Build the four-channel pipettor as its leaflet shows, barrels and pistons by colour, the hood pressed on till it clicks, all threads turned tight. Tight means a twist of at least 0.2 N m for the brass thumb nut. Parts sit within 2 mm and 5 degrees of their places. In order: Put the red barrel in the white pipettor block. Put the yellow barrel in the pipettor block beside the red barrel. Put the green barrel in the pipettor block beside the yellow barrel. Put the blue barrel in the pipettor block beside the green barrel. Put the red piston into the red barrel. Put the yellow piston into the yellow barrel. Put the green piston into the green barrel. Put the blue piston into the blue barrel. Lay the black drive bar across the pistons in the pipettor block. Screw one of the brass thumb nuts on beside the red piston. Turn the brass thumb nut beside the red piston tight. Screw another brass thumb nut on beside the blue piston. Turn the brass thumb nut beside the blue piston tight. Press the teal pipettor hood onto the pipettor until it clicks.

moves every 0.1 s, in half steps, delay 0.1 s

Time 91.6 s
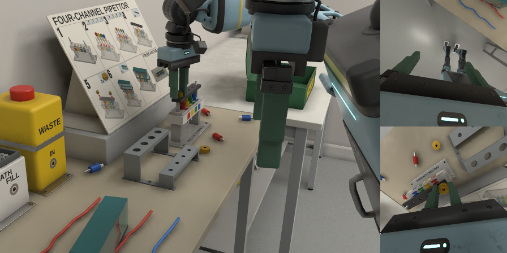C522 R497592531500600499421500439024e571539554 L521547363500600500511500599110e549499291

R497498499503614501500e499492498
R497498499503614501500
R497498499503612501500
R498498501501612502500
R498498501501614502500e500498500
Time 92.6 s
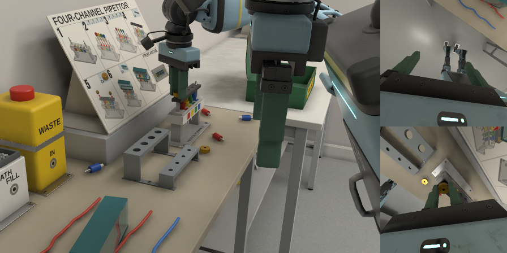C522 R497592531500600500438501578024e571538553 L521547363500600500511500599110e549498291

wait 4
R500496500
hold
hold
R500496500500500500510
hold
hold
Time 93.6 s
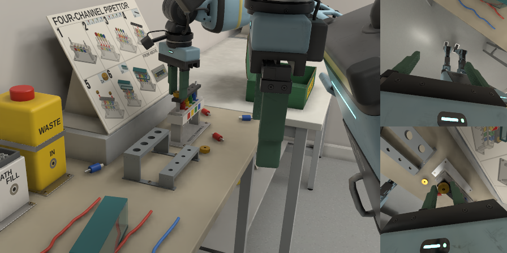C522 R497592531500600499438501578034e571538553 L521547363500600501511500599110e549498290

hold
R500502500500474500500
R500502500500430500500e499494498
R500500500500400500500
R500498500500390500500
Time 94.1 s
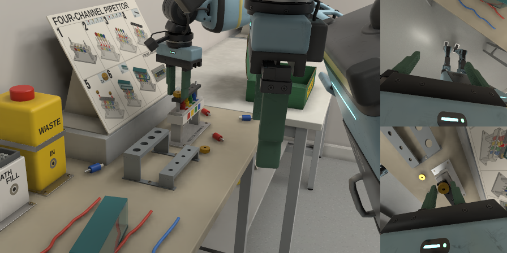C522 R497592531500600500411500545034e571538553 L521547363500600500511500599110e549499291

R500500500499388498500
R500502500499388498500
R500502500500386500500e500500500
R500500500500386500500
R500498500500388500500
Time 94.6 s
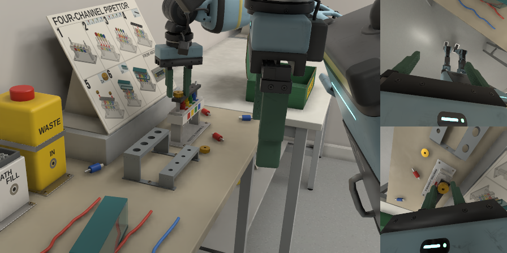C522 R497592531500600500416500445034e571539553 L521547363500600501511500599110e549498291

R500500500499386498500
R500500500499386498500e502496499
R500502500499388498500
R500500500498388501500
R500498500498386501500
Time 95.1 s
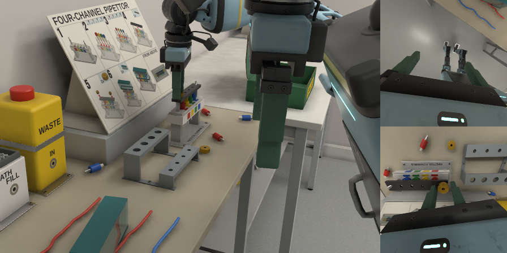C522 R497592531500600500505500400034e571539554 L521547363500600501511500599110e549499291

R500500500499388498500
R500500500499386498500e497498499
R500500500499388498500
R500500500500386500500
R500502500500386500500
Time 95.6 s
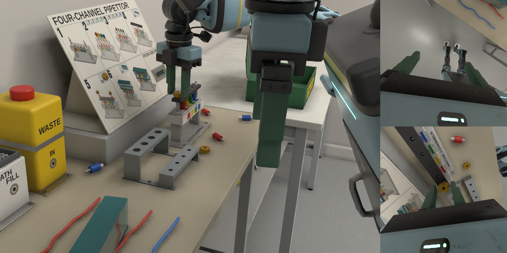C522 R497592531500600500589500454034e570540554 L521547363500600500511500599110e549498291

R500500500497386499500e502496499
R500500500499386498500
R500498500500388500500
R500500500499388498500
R501500502499388498500
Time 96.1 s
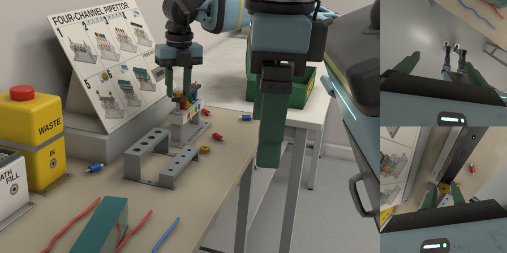C522 R497592531500600500585500553034e570541554 L521547363500600500511500599110e549498291

R500500500499386498500e502496499
R500500500499388498500
R499500498500412500500
R500500500500456500500
hold
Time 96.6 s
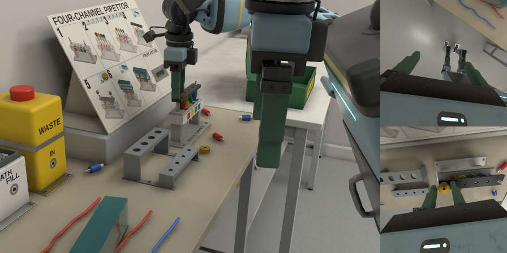C522 R497592531500600500518500598034e570541554 L521547363500600501511500599110e549498291

hold
R500502500500500500500
hold
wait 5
R500502500500500500466
hold
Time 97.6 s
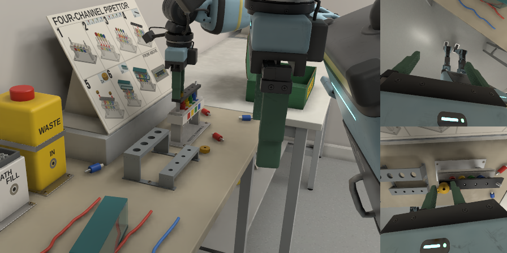C522 R497592531500600500518500598034e570541554 L521547363500600500511500599110e549498291

hold
hold
R500500500500524500500
R500500500500570500500
R500500500500602500500e502494499
